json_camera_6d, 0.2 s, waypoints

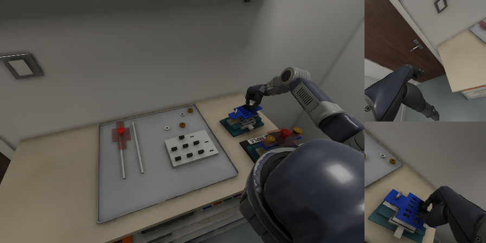R 320 -72 783, -1 70 71, -40 -66 64, 0, tips 15 36 124, 16 58 125, 6 45 63, -10 43 56, -22 42 51. L -562 229 138, 0 72 69, 56 57 -59, 96, tips 15 12 123, 21 -106 124, 4 -106 125, -13 -107 122, -28 -104 102. Base. Head -34 44. Camera 607, 0 -72 -70
{"right": {"position": [0.320, -0.072, 0.783], "rotation": [-0.916, 0.279, -0.288, -0.401, -0.657, 0.638], "gripper": 0.000, "thumb": [0.015, 0.036, 0.124], "index": [0.016, 0.058, 0.125], "middle": [0.006, 0.045, 0.063], "ring": [-0.010, 0.043, 0.056], "little": [-0.022, 0.042, 0.051]}, "left": {"position": [-0.562, 0.229, 0.138], "rotation": [0.825, -0.393, 0.406, 0.565, 0.572, -0.595], "gripper": 0.096, "thumb": [0.015, 0.012, 0.123], "index": [0.021, -0.106, 0.124], "middle": [0.004, -0.106, 0.125], "ring": [-0.013, -0.107, 0.122], "little": [-0.028, -0.104, 0.102]}, "base": [0.000, 0.000, 0.000], "head": [-0.601, 0.768]}

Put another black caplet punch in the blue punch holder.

{"right": {"position": [0.320, -0.073, 0.783], "rotation": [-0.916, 0.279, -0.289, -0.402, -0.657, 0.638], "gripper": 0.001, "thumb": [0.015, 0.037, 0.124], "index": [0.016, 0.058, 0.125], "middle": [0.006, 0.044, 0.063], "ring": [-0.010, 0.043, 0.056], "little": [-0.021, 0.042, 0.051]}, "left": {"position": [-0.562, 0.229, 0.138], "rotation": [0.825, -0.393, 0.405, 0.565, 0.573, -0.594], "gripper": 0.096, "thumb": [0.015, 0.012, 0.123], "index": [0.021, -0.106, 0.124], "middle": [0.004, -0.106, 0.125], "ring": [-0.013, -0.107, 0.122], "little": [-0.028, -0.104, 0.102]}, "base": [0.000, 0.000, 0.000], "head": [-0.600, 0.768]}
